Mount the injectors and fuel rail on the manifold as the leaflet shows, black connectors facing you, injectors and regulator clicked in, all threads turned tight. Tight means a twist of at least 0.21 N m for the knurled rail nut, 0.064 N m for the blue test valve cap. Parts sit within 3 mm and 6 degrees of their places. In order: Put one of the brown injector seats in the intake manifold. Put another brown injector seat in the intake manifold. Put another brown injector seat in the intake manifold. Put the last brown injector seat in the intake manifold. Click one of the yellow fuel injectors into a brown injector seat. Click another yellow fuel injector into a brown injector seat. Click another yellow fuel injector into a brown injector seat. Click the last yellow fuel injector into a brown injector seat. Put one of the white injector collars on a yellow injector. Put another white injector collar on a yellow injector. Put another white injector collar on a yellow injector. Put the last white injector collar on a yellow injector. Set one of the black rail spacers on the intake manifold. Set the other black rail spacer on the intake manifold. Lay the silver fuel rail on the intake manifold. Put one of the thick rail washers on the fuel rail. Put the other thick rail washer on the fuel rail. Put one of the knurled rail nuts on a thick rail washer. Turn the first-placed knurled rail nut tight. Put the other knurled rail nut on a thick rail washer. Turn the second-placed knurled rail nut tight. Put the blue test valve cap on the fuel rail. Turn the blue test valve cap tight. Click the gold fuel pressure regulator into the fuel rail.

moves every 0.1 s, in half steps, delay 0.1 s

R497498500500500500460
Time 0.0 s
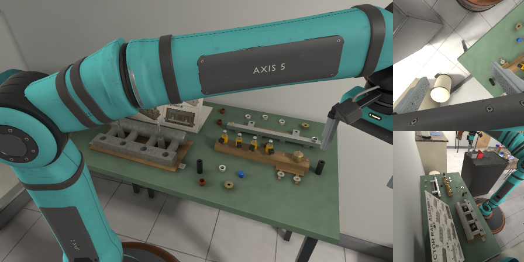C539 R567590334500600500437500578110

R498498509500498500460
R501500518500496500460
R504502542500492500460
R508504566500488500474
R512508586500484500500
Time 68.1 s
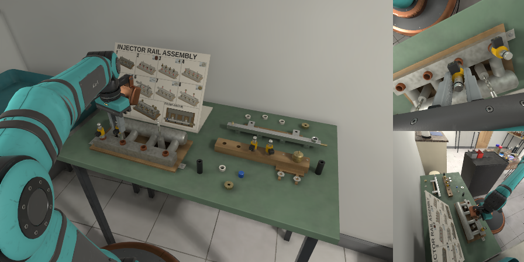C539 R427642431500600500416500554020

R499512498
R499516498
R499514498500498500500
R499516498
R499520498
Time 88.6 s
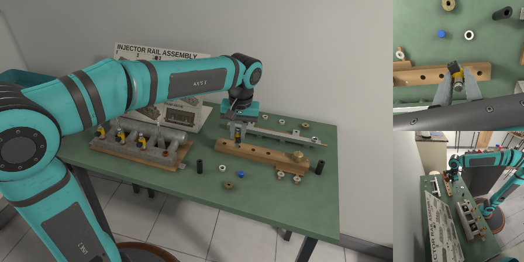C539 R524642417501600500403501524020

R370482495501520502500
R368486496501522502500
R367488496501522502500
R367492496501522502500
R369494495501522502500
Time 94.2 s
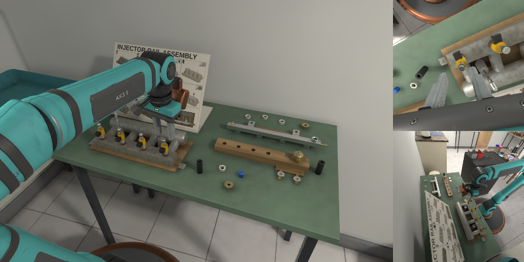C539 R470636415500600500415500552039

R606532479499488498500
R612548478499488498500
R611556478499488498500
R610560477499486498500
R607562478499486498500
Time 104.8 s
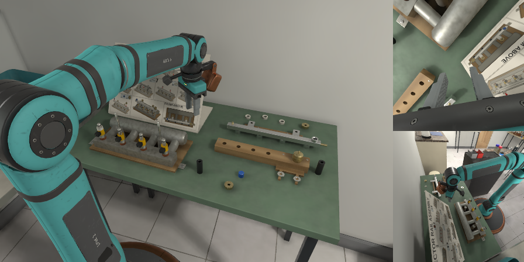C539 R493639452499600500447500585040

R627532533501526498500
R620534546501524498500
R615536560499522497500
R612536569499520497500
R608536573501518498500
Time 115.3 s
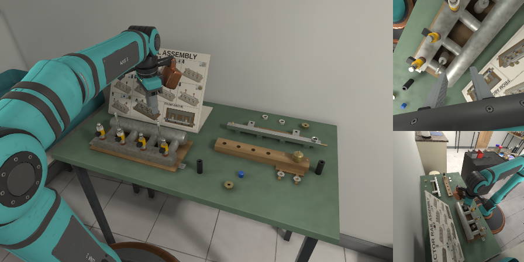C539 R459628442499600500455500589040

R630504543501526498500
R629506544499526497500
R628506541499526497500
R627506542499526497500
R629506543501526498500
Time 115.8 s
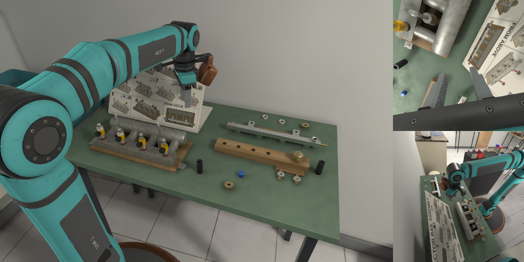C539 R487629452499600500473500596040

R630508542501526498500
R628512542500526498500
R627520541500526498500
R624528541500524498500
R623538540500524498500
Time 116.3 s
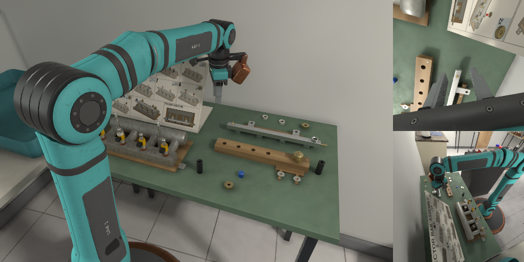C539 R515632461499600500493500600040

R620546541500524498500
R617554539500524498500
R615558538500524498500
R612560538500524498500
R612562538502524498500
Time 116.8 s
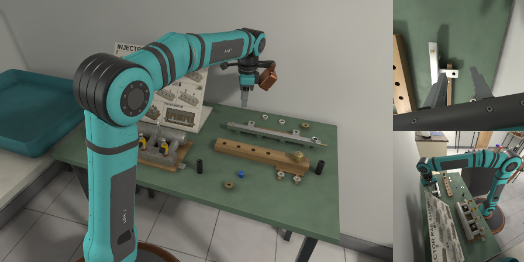C539 R542644470499600499511501599040

R607562537502522498500
R601558532502520498500
R574550522500514498500
R544542512500508500500
R517528504
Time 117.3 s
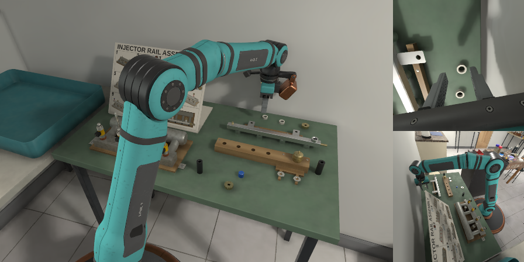C539 R563657478500600499525501597040

R506516500
R502508499
hold
hold
R498498499
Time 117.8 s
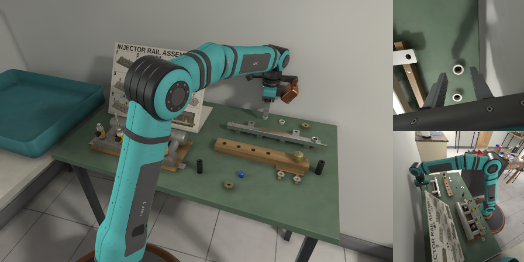C539 R564660478500600500526500597040

hold
hold
hold
R499508498
R499520498
R499530498
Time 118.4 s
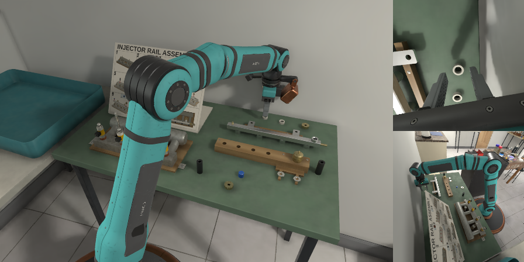C539 R564661478500600500526500597040

R499530498
R499522498
R499514498
R499506498
R499502498
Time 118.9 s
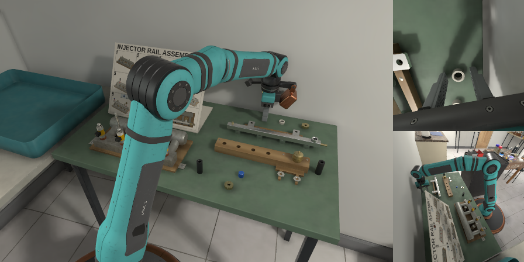C539 R564667478500600500526500597040

hold
R499498498500502500460
hold
hold
hold
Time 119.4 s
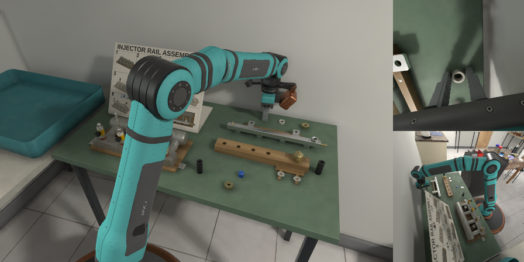C539 R564667478500600500527500596021

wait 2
R499486498
R498472499
R493454496500498500500
R483446492500496500500
R459450480500490500500
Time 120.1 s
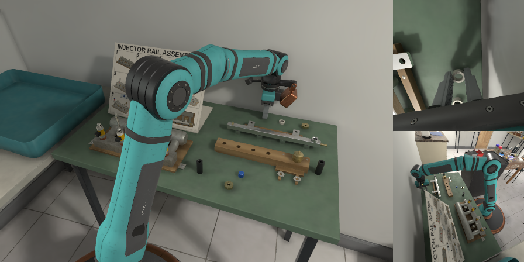C539 R564664478500600500527500596020

R433456466500484500500
R406464455500478500500
R394464448500476500500
R388464446500474500500
R387462446500474500500
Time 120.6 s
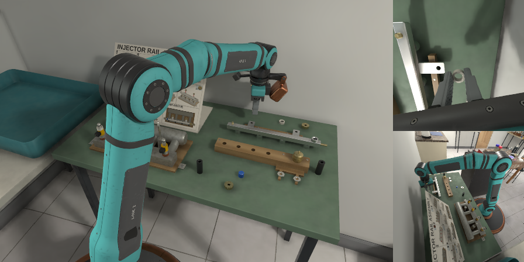C539 R549655471500600500514500599020

R388460446500472500500
R388460447500474502500
R389460446500474502500
R387460446500474502500
R387460445500474502500
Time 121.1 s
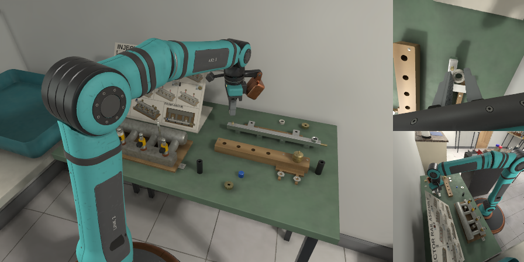C539 R525647460500600500494500600020

R387460445500474502500
R388460446500474502500
R388460445500472500500
R387460446500472500500
R386460445500474500500
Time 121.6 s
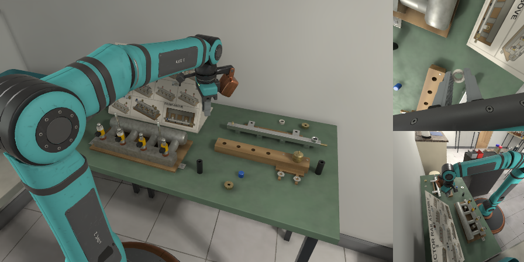C539 R500638448500600500474500597020

R387460445499474502500
R387460447499474502500
R388462446499474502500
R386468446501474503500
R385482444501472503500
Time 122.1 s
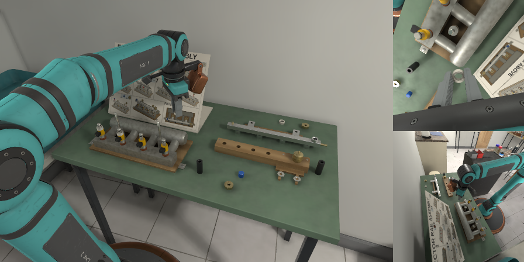C539 R475630436501600500455501589020

R386500446499472502500
R395520450499476502500
R408536457499480502500
R435542470500486503500
R462536483
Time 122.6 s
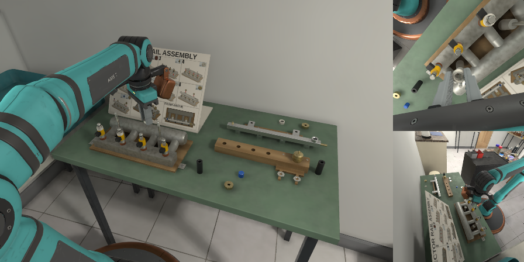C539 R452632425501600500439501579020

R485526493502496501500
R494516498
hold
R498502499
hold
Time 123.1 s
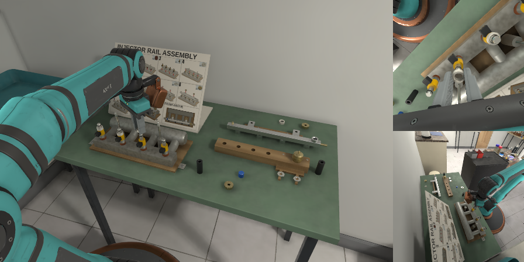C539 R447637423500600500435500576020

hold
hold
R498506499
R498512499
R497516497
R497514497
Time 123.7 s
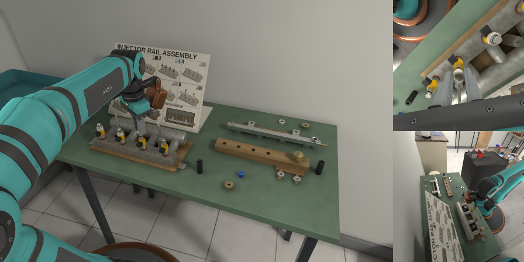C539 R447639423500600500435500576020

R497518497
R500522497
R498526499
R498524499
R498518499
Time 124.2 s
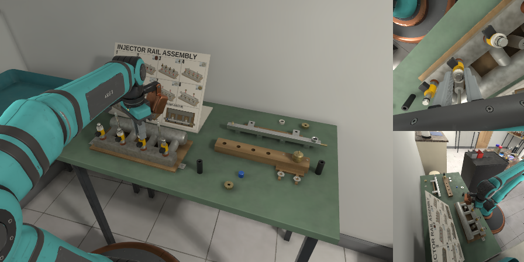C539 R447643423500600500435500576020

R498510499
R498504499
hold
hold
hold
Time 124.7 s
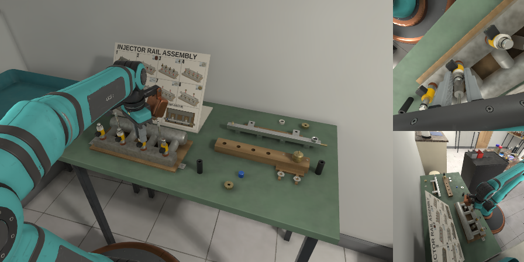C539 R447646423500600500435500576020

R498498499500500500516
hold
hold
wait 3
R500486497
R501472498
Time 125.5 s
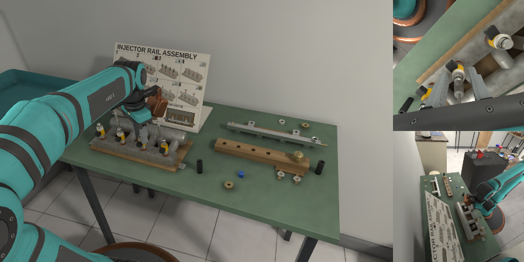C539 R447646423500600500435500576036

R501454498
R505446497500498500504
R528448492500494500500
R554458486500488500500
R585474481498482499500
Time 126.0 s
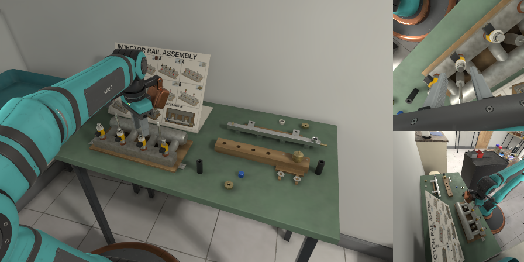C539 R450637422500600500434500575040

R607486480499480499500
R620498496499490499500
R623506517500502500500
R621514537499514499500
R621520547500520497500
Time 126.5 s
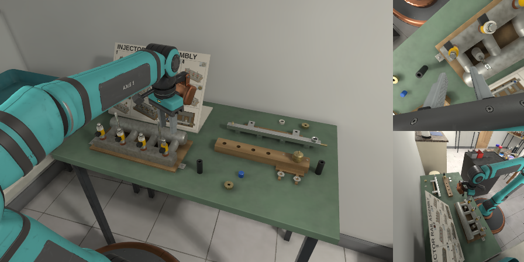C539 R474635422499600500429499570040

R619524550500524497500
R618524552500524497500
R616524552500524497500
R619524553500524497500
R618524552501524498500
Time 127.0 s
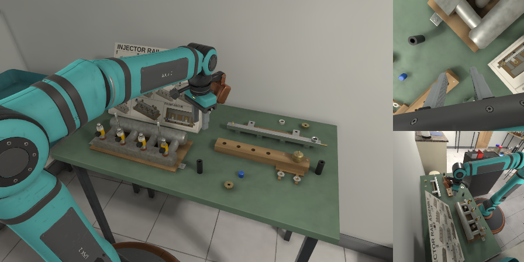C539 R500640433500600500442500581040

R619524553501524498500
R616524552501524498500
R618524552499524497500
R618526552501524498500
R617526553500524500500
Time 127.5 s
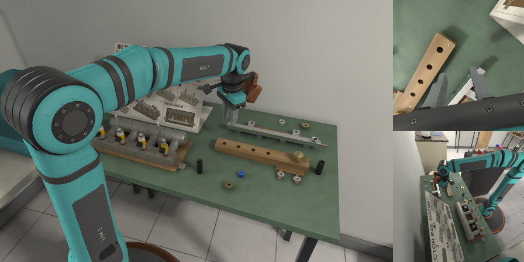C539 R526645445500600500458500591040

R617524552500526500500
R617524553501524498500
R618522551501524498500
R616522551501524498500
R617522551501524498500
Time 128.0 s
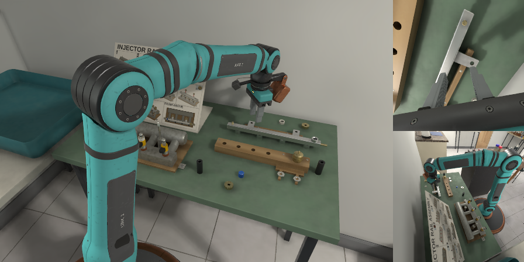C539 R552651457500600500475500597040

R615522552500524498500
R611520548500522498500
R600520544500522500500
R573522533500516500500
R543524518
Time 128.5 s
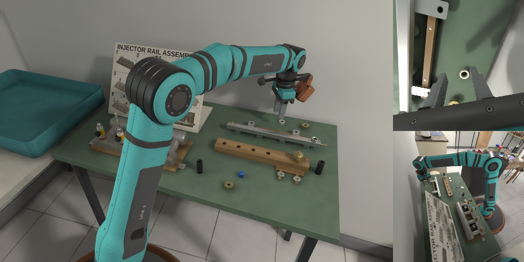C539 R576656468499600500493500600040

R518520505
R506512500
R500506500
hold
hold
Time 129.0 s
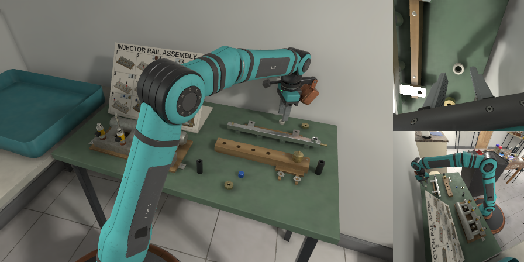C539 R580660469500600500495500600040

R500498498
hold
hold
R498510500
R498520500
R498530498500502498500
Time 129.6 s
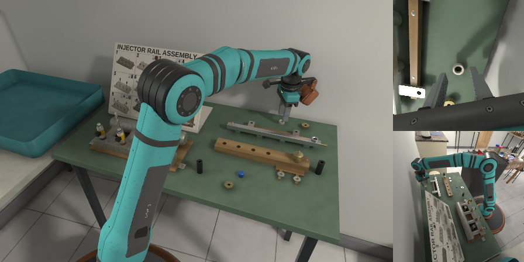C539 R580661469500600500495500600040

R498530498
R498524498
R500514500
R500506498
R500502498
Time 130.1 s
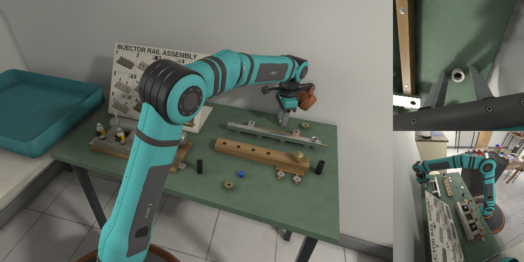C539 R580667469500600500496500600040

R498500498500500500460
hold
hold
hold
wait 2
R500484498
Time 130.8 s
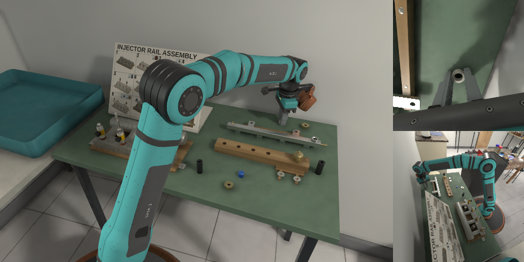C539 R580667469500600500496500600020

R498470498
R492454496500498500500
R482446491500496500500
R457448478500492500500
R430456466500488500500
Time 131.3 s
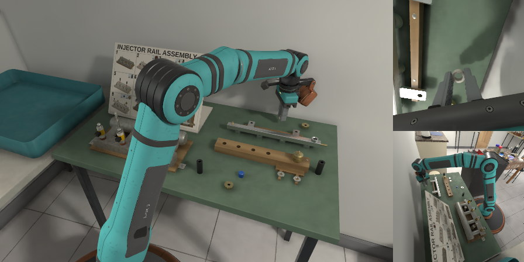C539 R578660468500600500494500600020

R405464454500484500500
R392466449500482500500
R385470445500482502500
R383472443500482502500
R382474442500482502500
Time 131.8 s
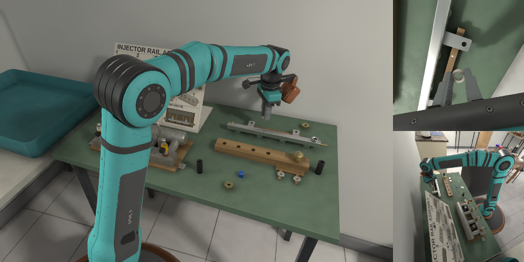C539 R557653458501600500482500598020

R381474442500480500500
R382472443500480500500
R383472443499480502500
R383474443499482502500
R384474443499482502500
